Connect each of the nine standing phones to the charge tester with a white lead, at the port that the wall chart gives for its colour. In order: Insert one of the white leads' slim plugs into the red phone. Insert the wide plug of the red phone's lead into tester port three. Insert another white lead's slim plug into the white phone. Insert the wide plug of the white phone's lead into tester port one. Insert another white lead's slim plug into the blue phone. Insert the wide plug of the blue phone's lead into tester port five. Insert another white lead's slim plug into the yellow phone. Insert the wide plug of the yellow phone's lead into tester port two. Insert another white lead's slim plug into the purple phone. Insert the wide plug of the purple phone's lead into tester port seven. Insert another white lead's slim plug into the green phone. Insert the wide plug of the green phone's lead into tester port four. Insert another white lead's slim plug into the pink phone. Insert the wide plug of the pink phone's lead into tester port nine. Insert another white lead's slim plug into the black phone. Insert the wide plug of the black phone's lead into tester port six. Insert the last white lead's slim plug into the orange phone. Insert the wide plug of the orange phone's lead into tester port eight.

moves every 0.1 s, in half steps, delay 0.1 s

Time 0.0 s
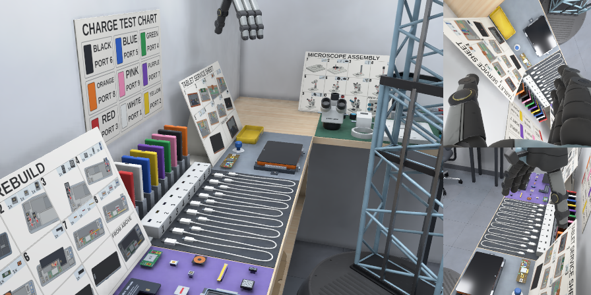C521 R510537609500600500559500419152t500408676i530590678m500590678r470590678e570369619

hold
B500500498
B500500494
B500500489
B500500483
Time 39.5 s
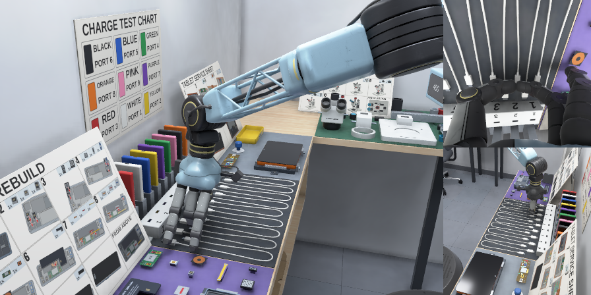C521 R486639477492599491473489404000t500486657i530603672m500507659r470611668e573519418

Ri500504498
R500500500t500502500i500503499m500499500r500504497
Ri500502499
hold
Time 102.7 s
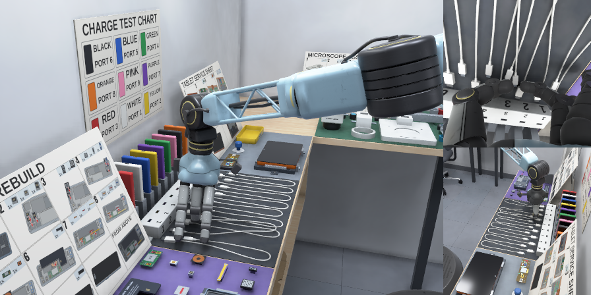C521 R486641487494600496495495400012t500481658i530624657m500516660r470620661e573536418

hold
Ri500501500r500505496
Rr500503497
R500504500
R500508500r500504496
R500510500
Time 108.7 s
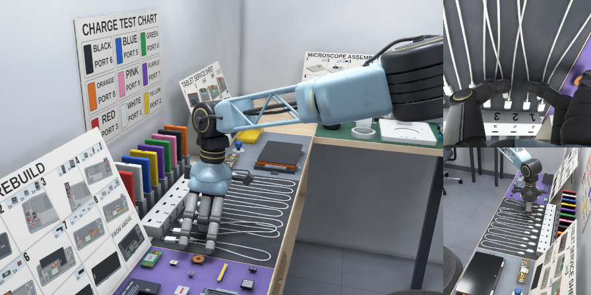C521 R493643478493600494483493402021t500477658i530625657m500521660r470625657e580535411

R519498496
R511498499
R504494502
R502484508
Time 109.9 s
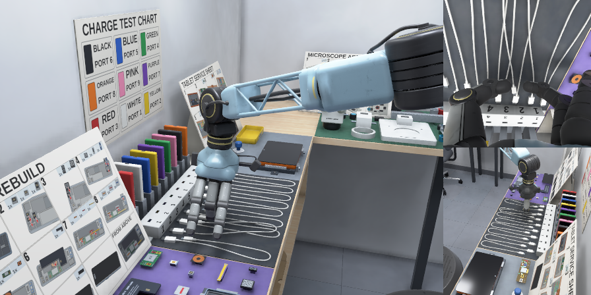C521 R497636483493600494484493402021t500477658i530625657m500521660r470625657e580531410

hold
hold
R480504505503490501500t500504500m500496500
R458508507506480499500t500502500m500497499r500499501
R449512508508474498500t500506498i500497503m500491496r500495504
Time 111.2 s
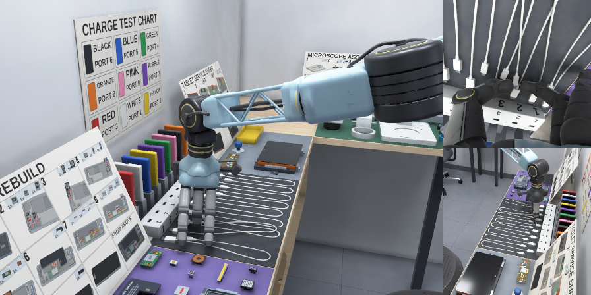C521 R486641485495600498502498400012t500481658i530622659m500516660r470624657e575537416

hold
hold
R499504498
R499508498
R500508500
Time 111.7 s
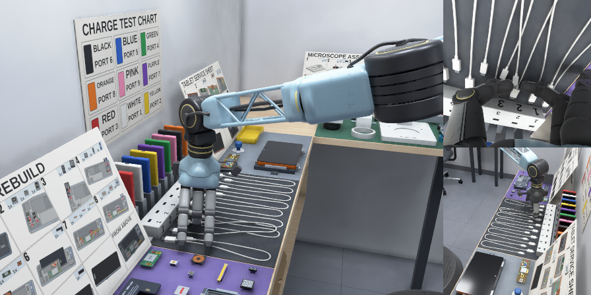C521 R486642484495600498502498400012t500481658i530623659m500517660r470624657e575537416

R500506500
R500506500
hold
hold
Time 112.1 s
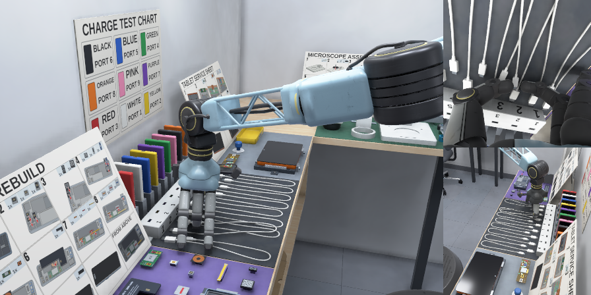C521 R486643484495600498502498400012t500481658i530623659m500517660r470624657e575538416

R500502496t500499500
R501502493
R499502489
R500504488
R500504488
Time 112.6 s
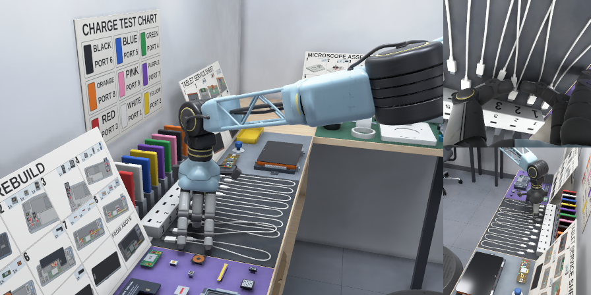C521 R486643483495600498502498400012t500481657i530623659m500517660r470624657e575538416

R500504488t500499501
R499504489
R498504492t500500502
hold
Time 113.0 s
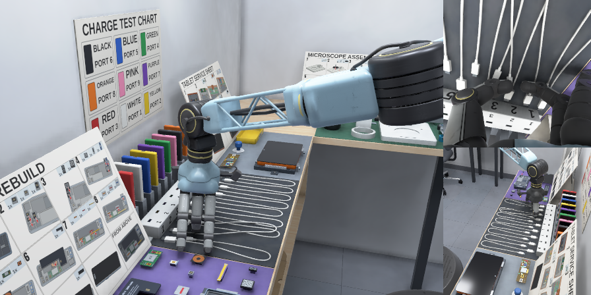C521 R486643481495600498502498400013t500481657i530623659m500517660r470624657e576538415

R500506500
R501508502
Rt500499502
hold
R500508500
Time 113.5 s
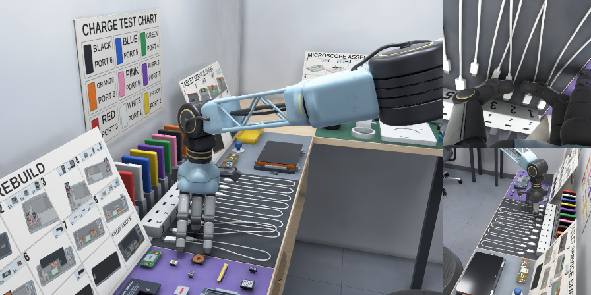C521 R486643481495600498502499400011t500482657i530623659m500517660r470624657e576538415

hold
Rt500498503
Rt500497503
hold
R500506500t500495503m500502500
R500500500t500492503m500505500
R500492500t500491503m500504500
R501478502t500491503
R498468504t500495501e501484497
R492466514499510503500t500501498e497488502
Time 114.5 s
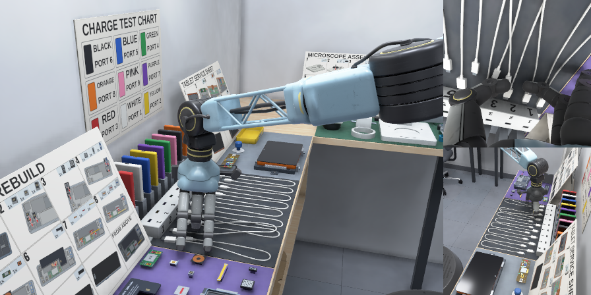C521 R486641481495600498502498400023t500474660i530623659m500521660r470624657e576536414

R485472527500522504500t500503498
R481474531500526504500t500504498
R481474531498526505500
R480474530498526505500
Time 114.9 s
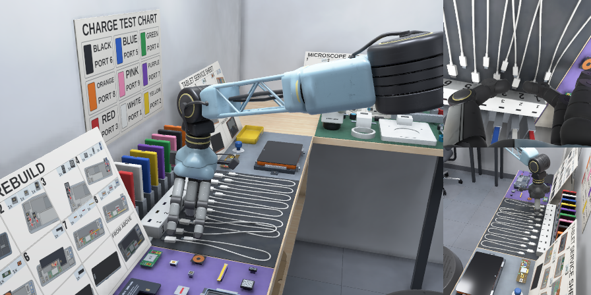C521 R483634485492600499489498401022t500475658i530623659m500521660r470624657e575534416

R479476532500524504500
R471490535499514503500
R463504537
R460512539500500500500
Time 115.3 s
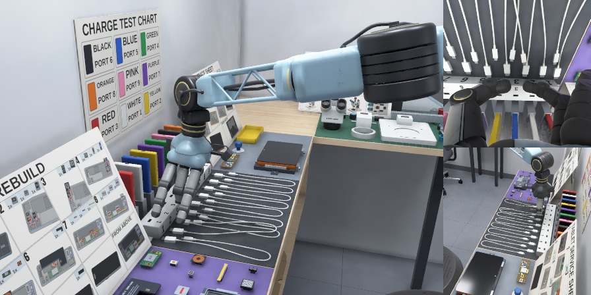C521 R478630492489599499473496404021t500477658i530623659m500521660r470624657e570531420

R462510535e470518540
R476504523
hold
hold
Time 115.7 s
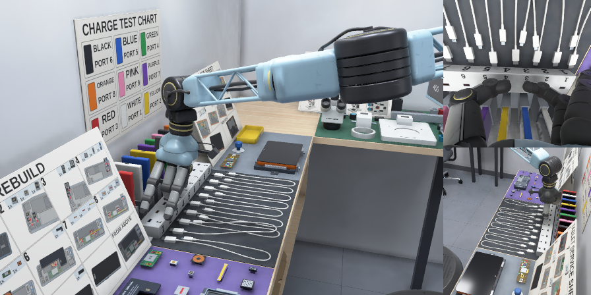C521 R471632499490599500473497404021t500477658i530623659m500521660r470624657e564534428

hold
hold
R502508499
R502514496
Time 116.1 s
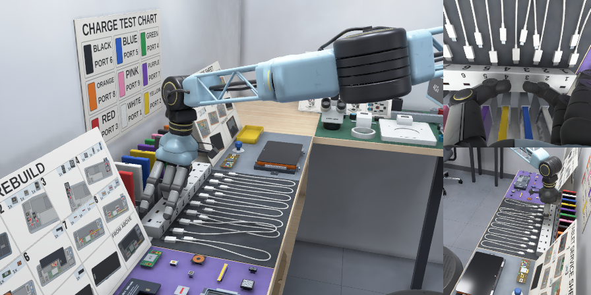C521 R470632499489599499473497404021t500477658i530623659m500521660r470624657e564534428

R501512497
hold
hold
R501502502
R500504500
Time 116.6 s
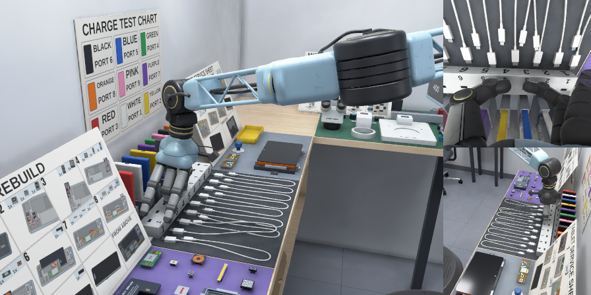C521 R471634499489599499473496404021t500477658i530623659m500521660r470624657e564535428

R500504500
hold
hold
hold
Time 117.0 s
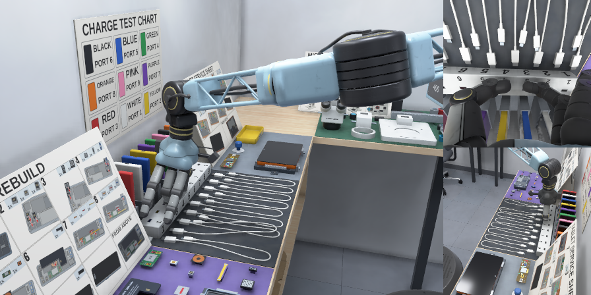C521 R471635499489599499473496404021t500477658i530623659m500521660r470624657e564535428

R500502500
R500504500
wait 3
R501502502
R501504502
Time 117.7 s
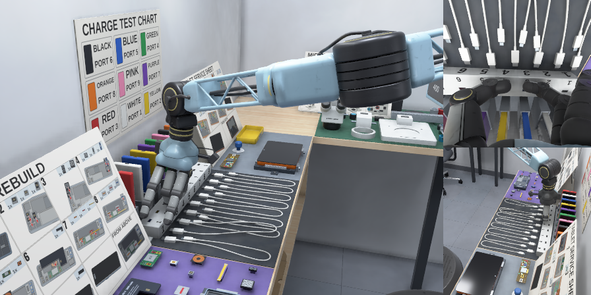C521 R471635499489599499473496404021t500477658i530623659m500521660r470624657e564535428

R500504500
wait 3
R501502502
hold
hold
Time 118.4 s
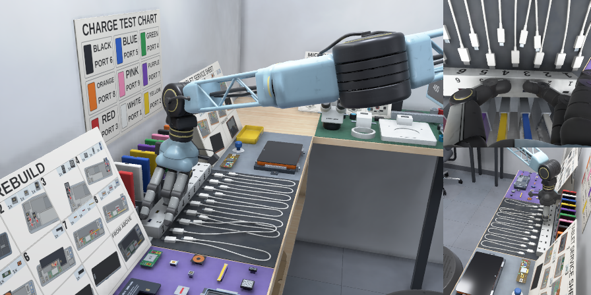C521 R471636499489599500473497404020t500477657i530623659m500521660r470624657e564536428

R500502500t500500501
hold
Rt500499501
Rt500499501
hold
hold
R500504500
hold
Rt500498502
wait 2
R502498499t500499501i500502498m500499500
R502488499t500502499i500500499m500495498r500499502
R500480500t500506497i500496503m500490495r500496504
R502474499500502500500t500508496i500493506m500488494r500493506
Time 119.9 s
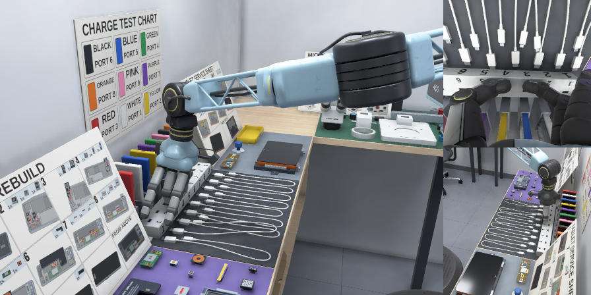C521 R471635499489599500473497404019t500477658i530622659m500520660r470625657e564535428

R511482487501504497500t500500501i500506495m500503502r500501499
R523492476502506495500i500505496
R531498469503508494500e527504466
R532500471503508494500i500504496e526508469
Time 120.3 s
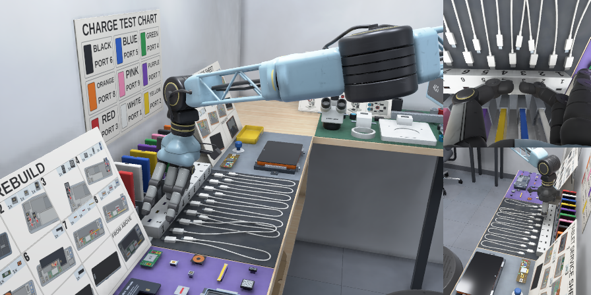C521 R473631496491600500471498404012t500481657i530620661m500516658r470623658e566533425

R531500469503508494500
R530500472503508494500i500504496
R530512476i500505496
R527520478i500503497
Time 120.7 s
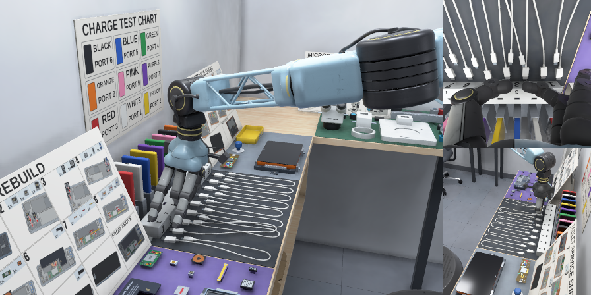C521 R480631490495600503465501406017t500479658i530621661m500519660r470625657e572533419

R524528482i500504496
R522528483i500501499
R515524489i500501499
R505518497
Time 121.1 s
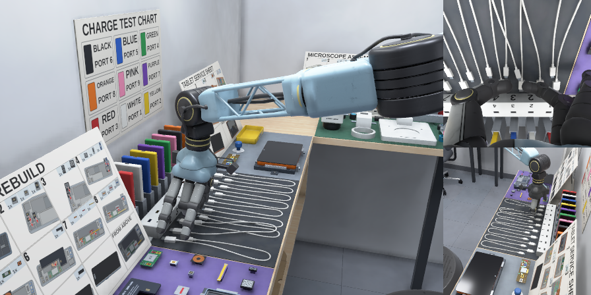C521 R486637485496600504464502407017t500479658i530624657m500519660r470625657e576535415

hold
hold
R500500500
hold
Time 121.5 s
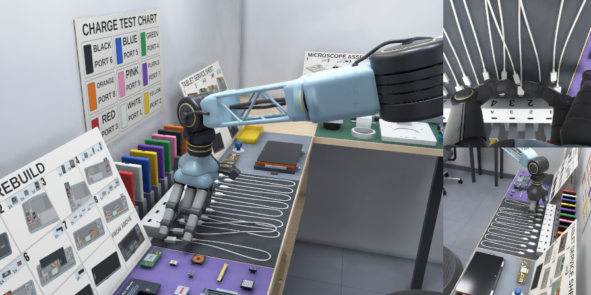C521 R486639485496600504464502407017t500479658i530624657m500519660r470625657e576536414

hold
hold
R500510500
R500520500
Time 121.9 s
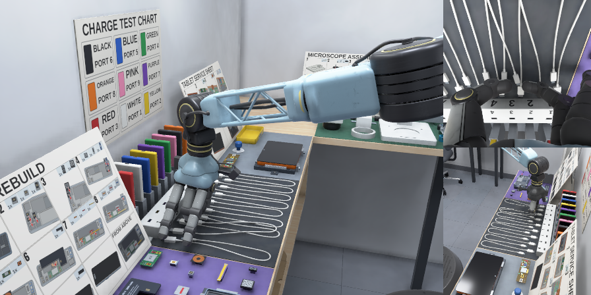C521 R486639485496600504464502407017t500479658i530624657m500519660r470625657e576537414

R500520500
R498514501
R501510502
R501508502
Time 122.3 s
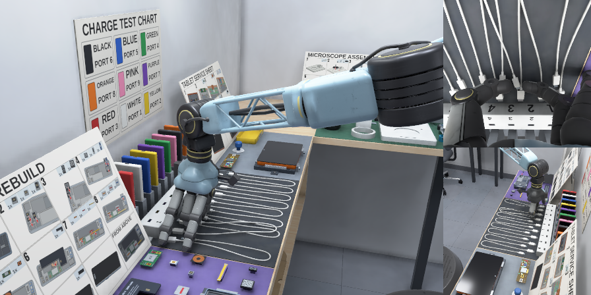C521 R486643485496600504464502407017t500479657i530624657m500519660r470625657e576538415

R500508500
R500508500
hold
Rt500498502
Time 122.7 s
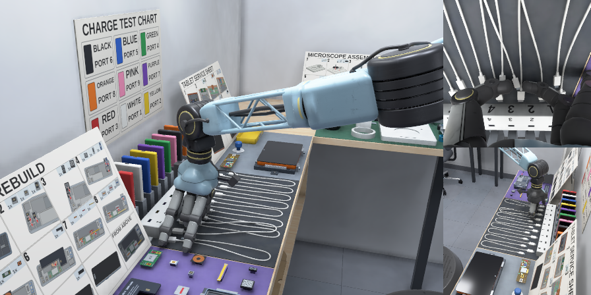C521 R486644485496600504464502407016t500480656i530624657m500519660r470625657e576539415

Rt500498503
hold
Rt500497503
Rt500497503
Rt500499502m500499500
Rt500503501m500495500
R501504502
Rt500503501m500495500
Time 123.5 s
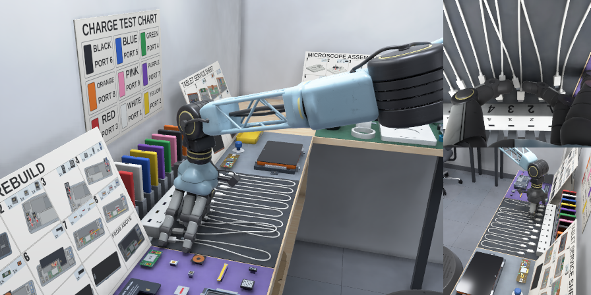C521 R486644485496600504464502407014t500481657i530624657m500518660r470625657e576539415

Rt500503501m500495500
Rt500498501m500495500
Rt500497501m500495500
Rm500494499
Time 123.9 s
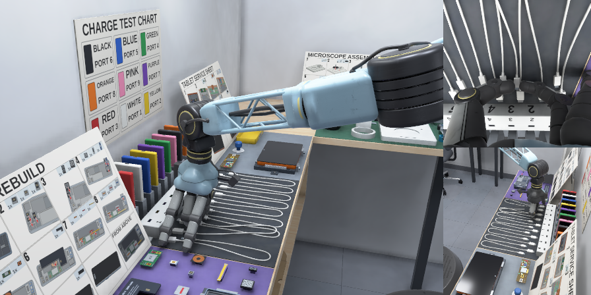C521 R486644485496600504464502407007t500484657i530624657m500514661r470625657e576539415

Rm500494499
Rm500494499
Rt500500501m500498499
Rt500503500i500498502m500495497r500498502
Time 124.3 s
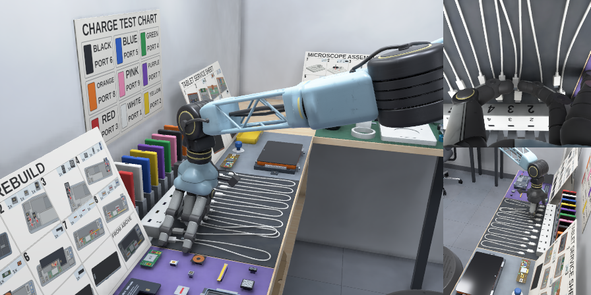C521 R486644485496600504464502407006t500481657i530624657m500510661r470625657e576539415

Rt500505499i500493506m500492495r500493506
Rt500505498m500491494
Rt500505498i500492506m500491495r500492506
Ri500492506r500492506
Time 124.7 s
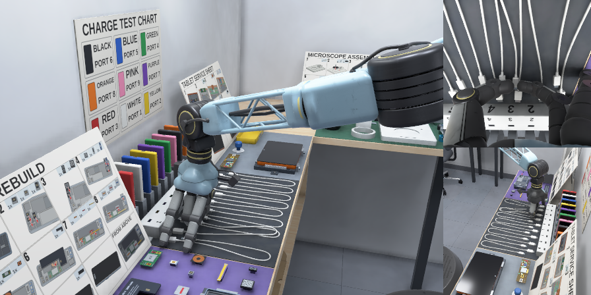C521 R486644485496600504464502407005t500482657i530621660m500510661r470620661e576539415

R501500502r500492506
R501498502i500492506r500492505
R503492501i500492506r500492505
R503488501i500492506r500492505
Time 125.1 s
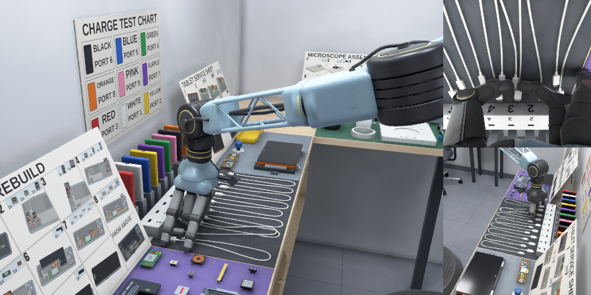C521 R486643485496600503464501407004t500482658i530617663m500510661r470613666e576538415

R503484501i500492505r500492505
R503480501i500492505r500492505
R502478499i500492505r500492505
R500480500i500492505r500493504
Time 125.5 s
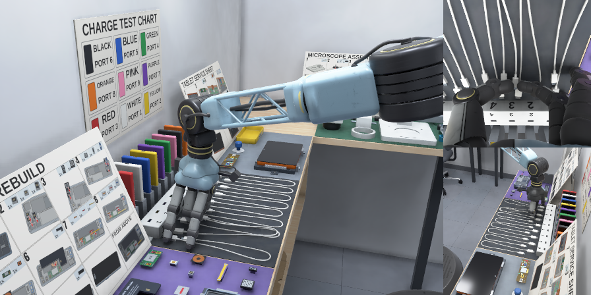C521 R487640485496600503464502407004t500482658i530607670m500510661r470604672e576536414

R500488500i500492504
hold
hold
Ri500497501
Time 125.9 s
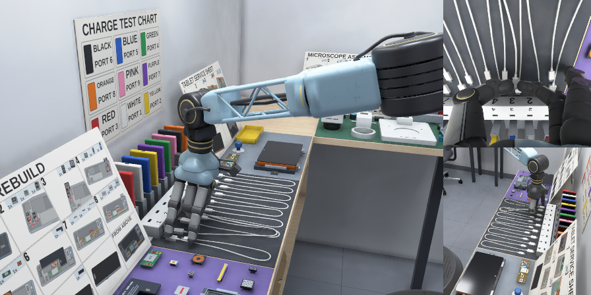C521 R487637485496600504464502407004t500482658i530597675m500510661r470597676e576534414

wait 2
R501494502509500511500e527516475
R499486503516498525500
R492480507515494531500
R482476521510490529500
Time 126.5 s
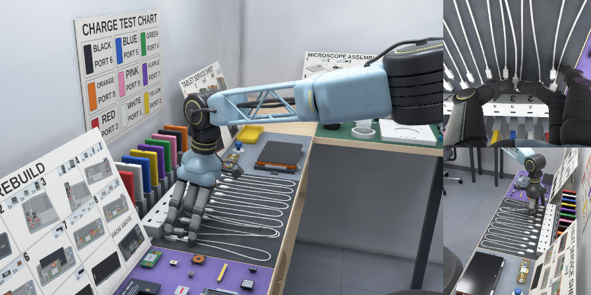C521 R486636485488599509465504407004t500482658i530595676m500510661r470597676e582537409

R471482537501488518500
R461486545492486507500
R455494546489492501500e441492554
R457500545489502504500e451498548
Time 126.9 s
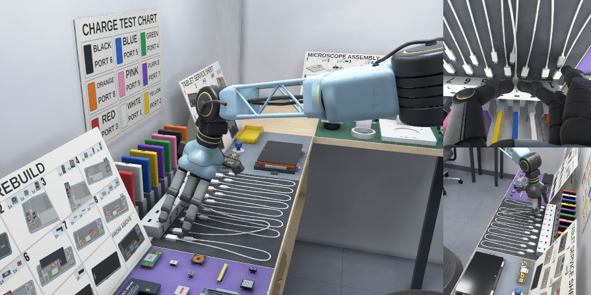C521 R480632492474596508472501404004t500482658i530595676m500510661r470597676e580536410

R469504531493510516500
R481506520494516526500
R493508508497518531500
R497506504499518531500
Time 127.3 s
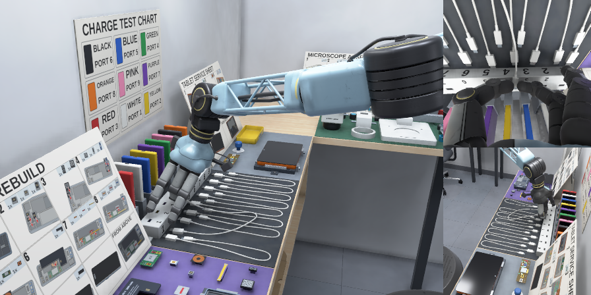C521 R473633499465593504467492406004t500482658i530595676m500510660r470597676e575536416

R501504502499512519500
R500502500
R506508499
R516512496e517518486
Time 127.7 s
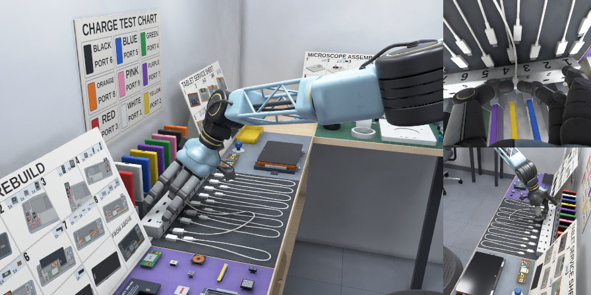C521 R472633499452588506461485409004t500482658i530597675m500510660r470597676e578537413

R518516495e517518486
R513512495
R507506496
hold
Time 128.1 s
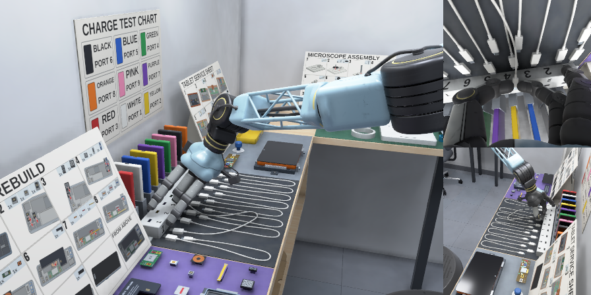C521 R475635499452588507461486409004t500482658i530595676m500510660r470597676e580540411

hold
hold
hold
hold
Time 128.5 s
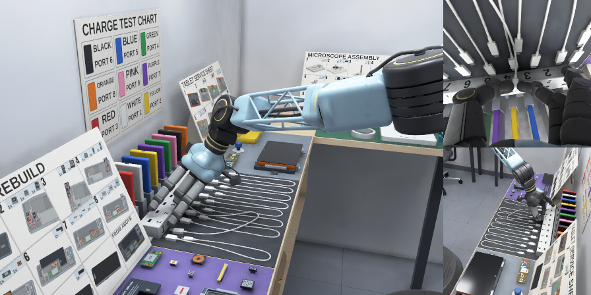C521 R476636498452588507461486409004t500482658i530595676m500510660r470597676e581540410

R498504501
hold
R498504501
hold
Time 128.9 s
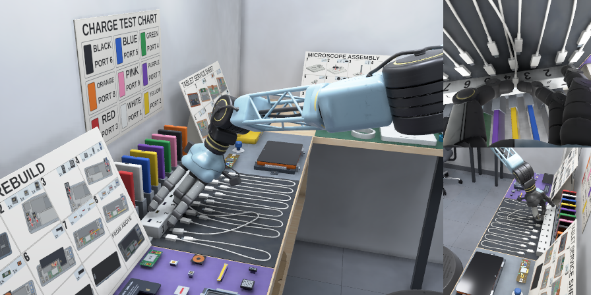C521 R476636498452588507461486409005t500482658i530595676m500510660r470597676e581540411

hold
Rt500503499m500496498
Rt500500501m500499500
Rt500499500m500501500
R498504501
Rt500498500m500502500
